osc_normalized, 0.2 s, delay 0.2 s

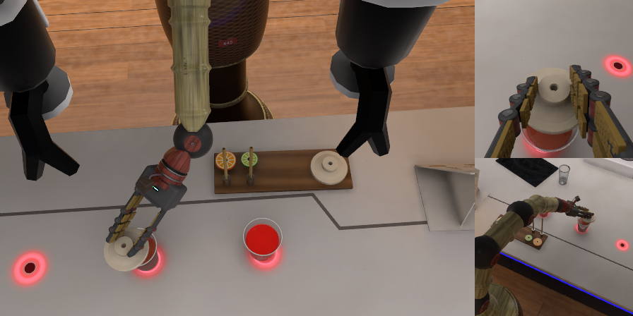R 800 -389 1100, 44 -71 -55, -81 -57 10, 41. Camera 1152 -216 2049, -45 11 -89, 27 96 -2

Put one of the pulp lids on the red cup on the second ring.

[-0.029, 0.056, -0.065, 0.000, -0.009, 0.000, 0.43]
